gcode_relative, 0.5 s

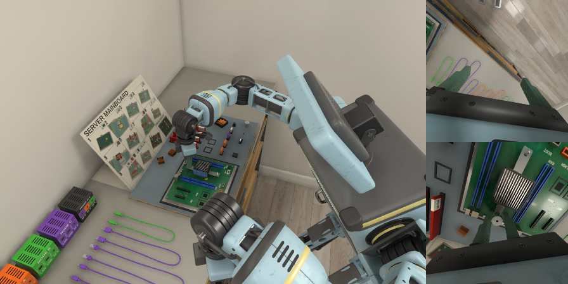R 532 -342 71, 0 0 -100, -12 99 0, 28. L 526 199 299, 0 0 -100, 0 100 0, 110. Base. Camera 585 462 947, -14 -71 -69, -98 18 0

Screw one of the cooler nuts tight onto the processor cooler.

T1 G91 G1 X-0.3 Y-0.3 Z-0.6 A0.0 B0.0 C-29.9 S10.9
